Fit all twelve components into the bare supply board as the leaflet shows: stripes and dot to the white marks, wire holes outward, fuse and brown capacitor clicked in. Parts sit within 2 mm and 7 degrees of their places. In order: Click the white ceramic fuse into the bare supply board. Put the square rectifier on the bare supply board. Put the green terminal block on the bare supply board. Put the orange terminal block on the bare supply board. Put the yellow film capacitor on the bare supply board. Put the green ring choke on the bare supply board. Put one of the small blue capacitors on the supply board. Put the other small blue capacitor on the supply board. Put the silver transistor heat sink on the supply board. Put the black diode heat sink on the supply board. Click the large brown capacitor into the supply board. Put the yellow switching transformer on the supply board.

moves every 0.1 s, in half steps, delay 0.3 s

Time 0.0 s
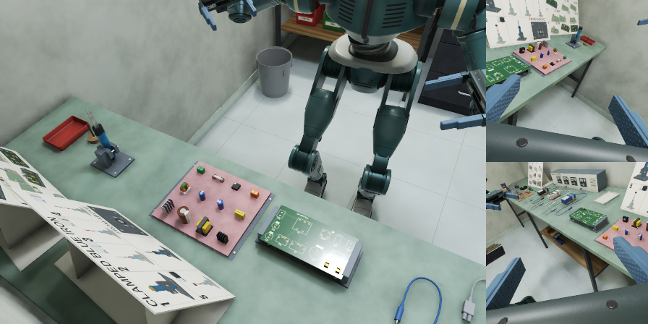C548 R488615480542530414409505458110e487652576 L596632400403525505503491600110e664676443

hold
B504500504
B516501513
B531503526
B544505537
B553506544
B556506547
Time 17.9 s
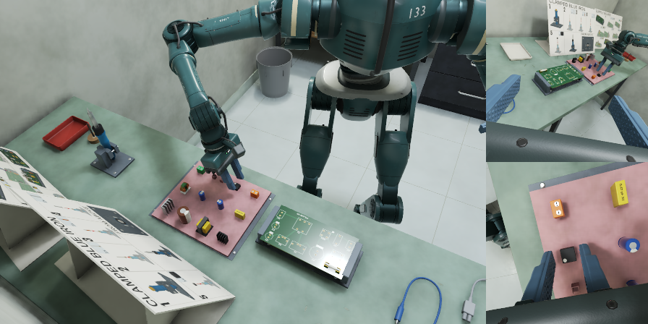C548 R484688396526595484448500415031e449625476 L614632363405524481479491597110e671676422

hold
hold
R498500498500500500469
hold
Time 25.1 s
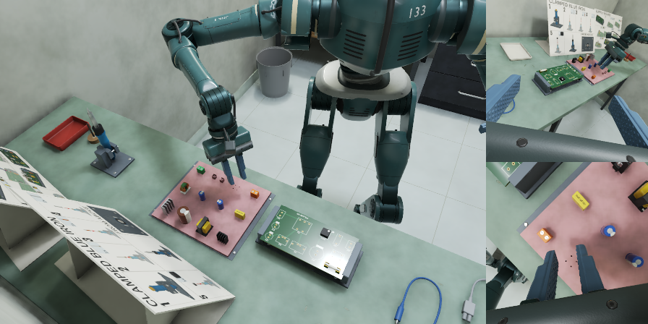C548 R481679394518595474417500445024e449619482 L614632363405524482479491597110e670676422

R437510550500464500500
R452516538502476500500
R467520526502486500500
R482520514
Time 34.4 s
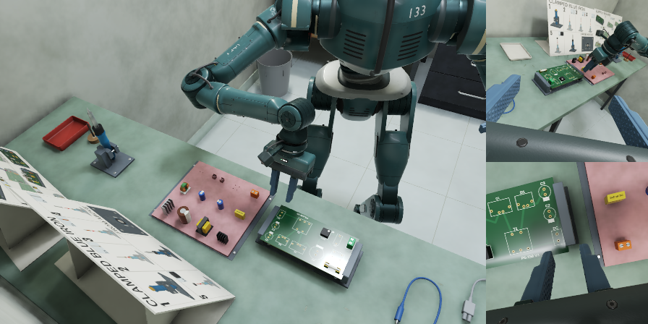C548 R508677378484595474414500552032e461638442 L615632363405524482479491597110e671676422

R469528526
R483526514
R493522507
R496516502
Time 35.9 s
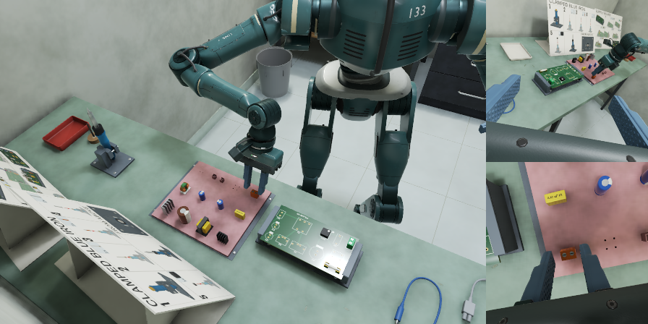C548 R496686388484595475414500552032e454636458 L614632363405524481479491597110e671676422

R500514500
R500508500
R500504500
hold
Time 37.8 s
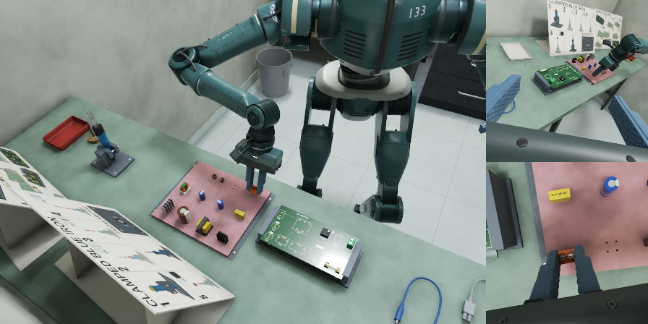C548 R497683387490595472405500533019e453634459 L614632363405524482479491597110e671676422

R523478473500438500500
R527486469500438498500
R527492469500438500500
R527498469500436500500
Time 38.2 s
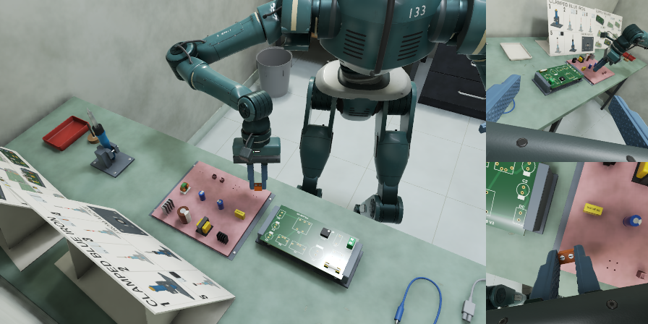C548 R500677383502596471400500492019e453631458 L614632364405524481479491597110e671676422

R527500469500436500500
R527502469500438500500e514502462
R527502469500440500500
R525504469500446500500
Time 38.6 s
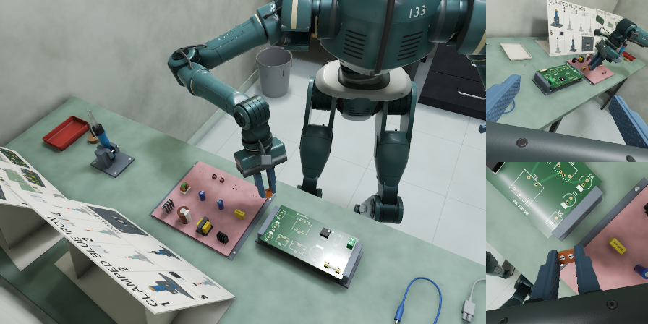C548 R506676376516595475415500447019e455633451 L614632363405525481479491597110e671676422

R521508473500456500500
R514512482500472500500
R509514491
R504512496
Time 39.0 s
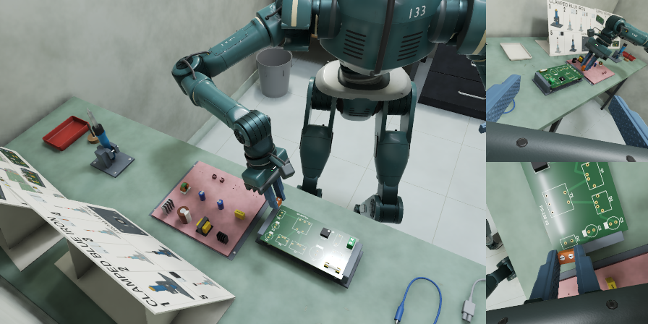C548 R512677369525595483443500418019e460634442 L614632363405525481479491597110e671676422

R500508500500500500500
R500504502
R500502500
hold
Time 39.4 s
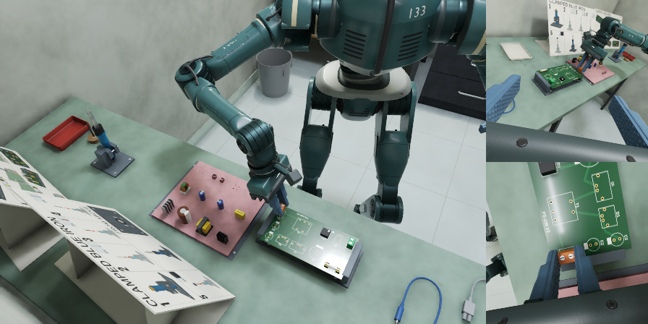C548 R513680368526595484448500415019e461635441 L614632363405525481479491597110e671676422

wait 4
R500504500
R500510502
R500510502
R498508500
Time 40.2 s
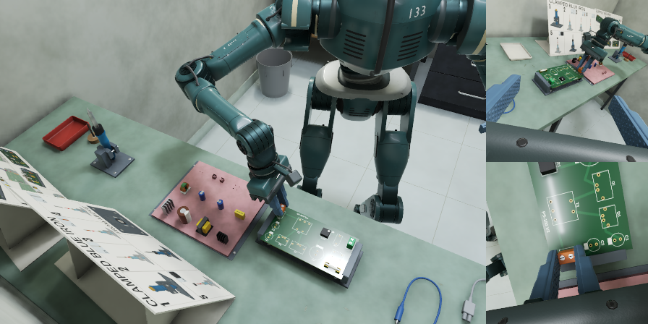C548 R513680368526595484447500415019e461635441 L614632363405524481479491597110e671676422

R498506500
R500506500
R500506500
R500506500
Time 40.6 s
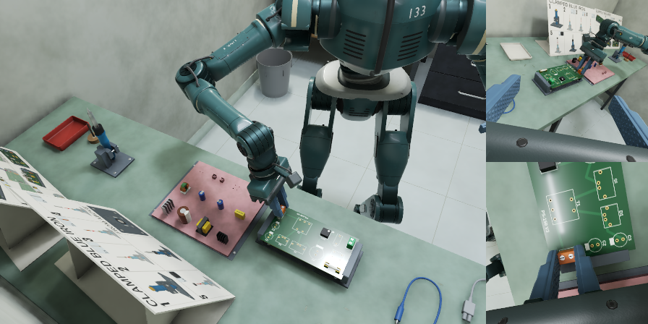C548 R513682368526595485447500415019e461636441 L614632363405524481479491597110e671676422

hold
hold
R500502500500498500510
R500502500500498500506
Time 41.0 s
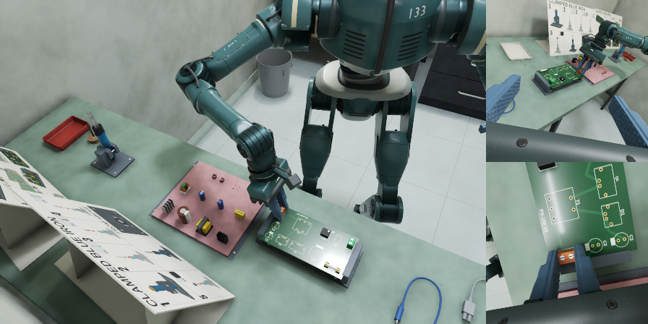C548 R513683368526595484447500415019e461636442 L614632364405524481479491597110e671676422

hold
hold
R500488500500502500500
R496468498500504500500
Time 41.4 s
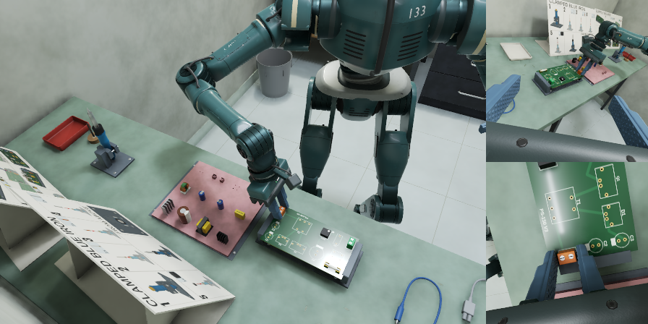C548 R513683368526595484448500414025e461636442 L614632363405524482479491597110e671676422

R486460500500518500500
R474472505500540500500
R464486506498556500513
R462494504498560498500
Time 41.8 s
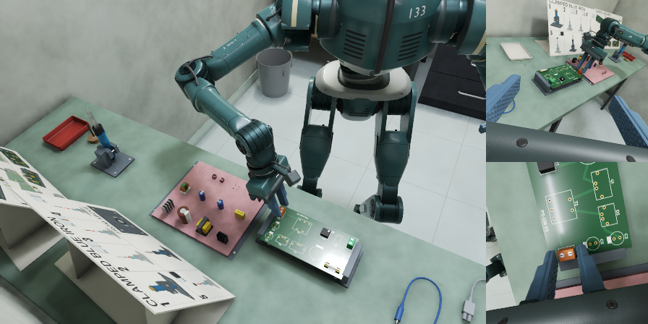C548 R512678368525595483443500418025e460634442 L615632363405524481479491597110e671676422

R464498506498560498500
R462500506498560500500
R462500504498560500500
R462500504498560500500
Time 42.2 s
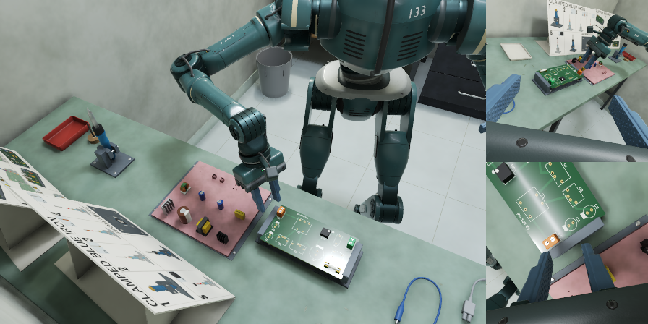C548 R504676370516595473413500450038e457633448 L614632363405524482479491597110e671676422

R462502506498560500500
R464506506498560500500
R464510504498560500500
R466514504498560500500
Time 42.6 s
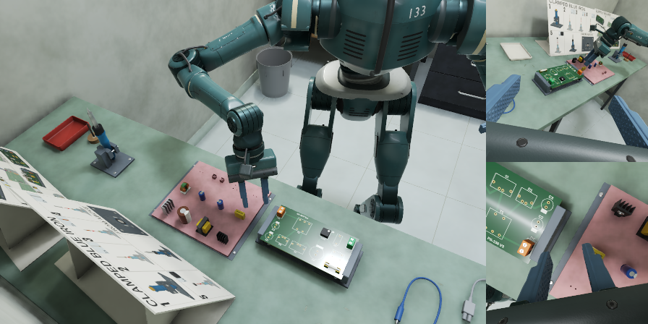C548 R495676371502595468400500494038e455633452 L614632363405524482479491597110e671676422

R472520505498556500500e504504496
R478526505500548502500
R486524502500534502500
R494522501500516500500
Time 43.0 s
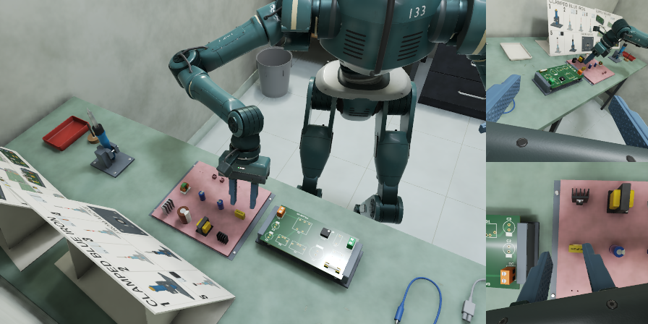C548 R488680372488594469407500538038e455634452 L614632363405525482479491597110e671676422

R498516500
R500510500
R500506500
hold
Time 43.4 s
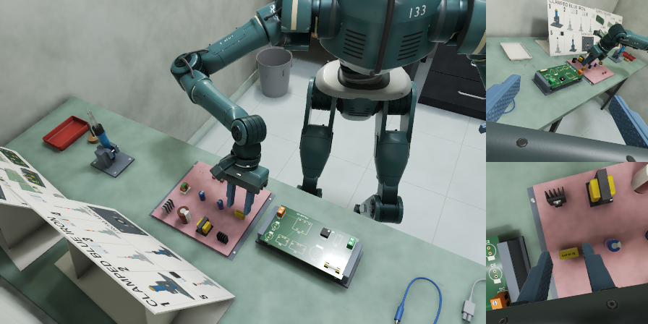C548 R486684372483594472415500552038e456636451 L614632363405525481479491597110e670676422

hold
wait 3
R500510500
R500522502
R500524502500502500500
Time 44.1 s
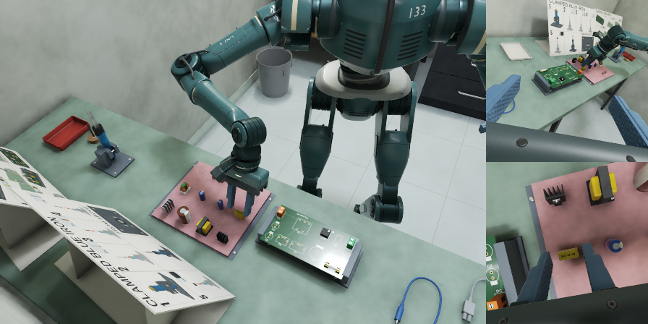C548 R486685372483594472414500552038e456636451 L614632363405524481479491597110e670676422

R500520500
R500514500
R500508500
hold
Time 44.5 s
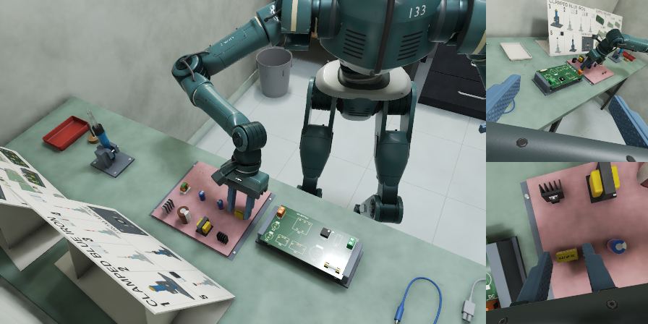C548 R486690372482594472415500553038e457637452 L614632363405524481479491597110e670676422

hold
R502500500500500500462
hold
hold
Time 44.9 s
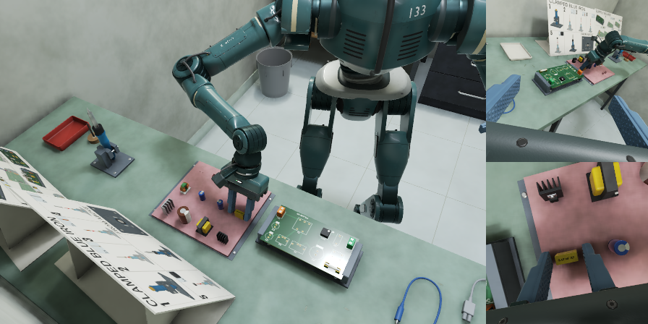C548 R486691372482594472415500553038e457638452 L614632363405524481479491597110e670676422

hold
hold
hold
R500492500
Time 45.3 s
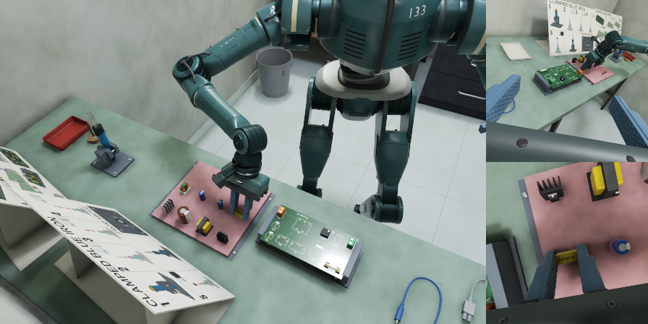C548 R486691372482594472415500553025e457638452 L614632363405524481479491597110e670676422

R500480500500498500500
R508460497500490500500
R517446492500480500500
R534444484500464500500
R554452478500448500500
R565466474502442500500
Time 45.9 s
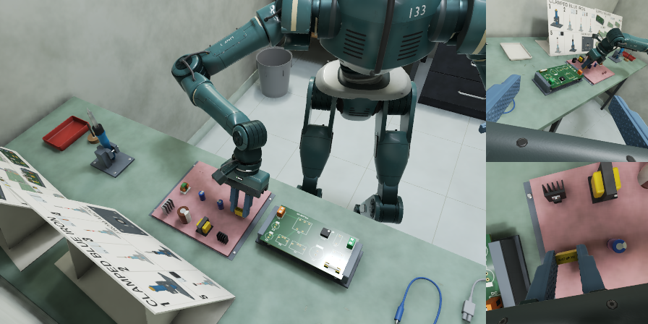C548 R488684372484594471412500548025e456635451 L614632363405524482479491597110e670676422

R571478472502442500500
R575486469500440498500
R575490469500440498500
R575496469500440500500
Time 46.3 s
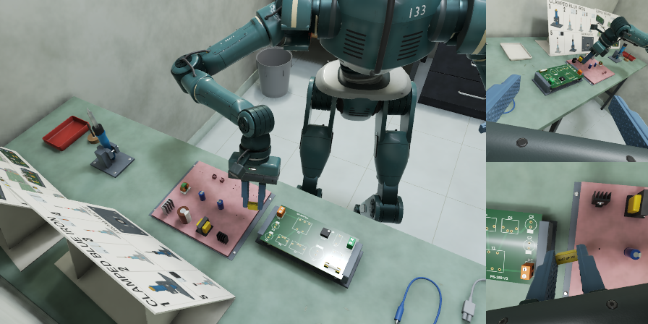C548 R500675367496594467401499511025e459634444 L614632364405524481479491597110e670676422

R575500469500442500500
R575500471500442500500
R575500471500442500500
R575500469500440500500
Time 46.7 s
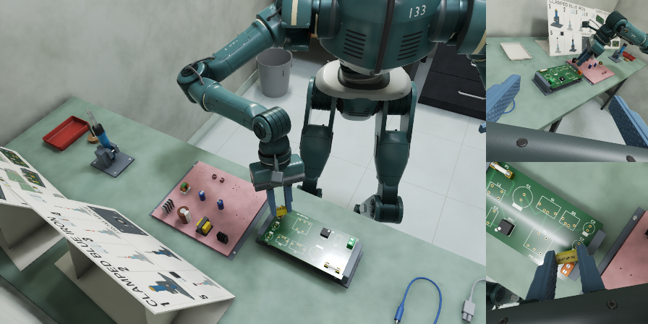C548 R516673360511594469406500466025e465635434 L614632363405525481479491597110e670676422

R573500469500442500500
R569502472500452498500
R562510477500464498500
R541518485500480500500
